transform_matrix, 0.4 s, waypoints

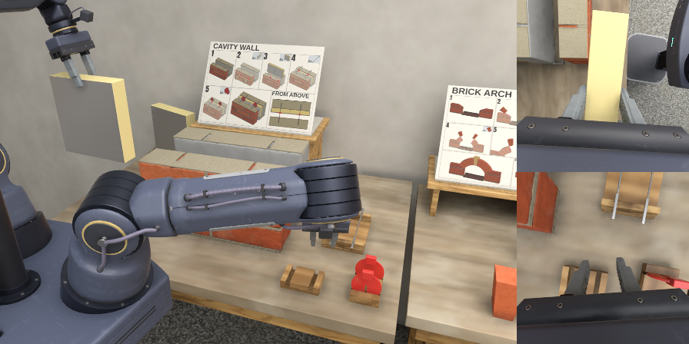R 535 -386 102, 34 15 -93, 39 -92 0, 39. L 434 263 474, 2 -33 -95, -100 -8 0, 45. Base. Camera -363 -702 766, 78 44 -44, 48 -88 -2
right matrix: 0.854 0.391 0.343 0.535 0.362 -0.921 0.147 -0.386 0.373 -0.002 -0.928 0.102; gripper: 0.039
left matrix: 0.072 -0.997 0.021 0.434 -0.943 -0.075 -0.325 0.263 0.326 0.004 -0.945 0.474; gripper: 0.045
base: 0.000 0.000 0.000

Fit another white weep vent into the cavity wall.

right matrix: 0.855 0.390 0.342 0.535 0.361 -0.921 0.147 -0.387 0.373 -0.002 -0.928 0.102
left matrix: 0.072 -0.997 0.021 0.435 -0.943 -0.075 -0.325 0.263 0.325 0.004 -0.946 0.474; gripper: 0.038
base: 0.093 0.037 -0.096
